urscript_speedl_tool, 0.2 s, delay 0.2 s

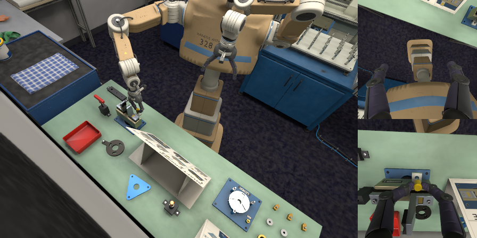R -185 889 677, 1 100 0, 78 -1 -62, 11, tips 0 -13 145, 0 14 146. L 218 588 674, 0 100 0, -95 0 31, 126, tips 0 75 146, 0 -74 147. Base. Camera 1004, 5 82 57, 100 -6 0

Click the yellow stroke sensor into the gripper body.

speedl(in_tool([0.006, -0.002, 0.025, -0.04, 0.00, 0.01]), a=5) # right
rq_move(255) # right
set_thumb([0.000, 0.000, 0.000]) # right
set_index([0.000, 0.000, 0.000]) # right
speedl(in_tool([0.000, 0.002, 0.000, 0.00, 0.00, 0.00]), a=5) # left
rq_move(0) # left
set_thumb([0.000, 0.000, 0.000]) # left
set_index([0.000, 0.000, 0.000]) # left
set_base([0.000, 0.000, 0.00])
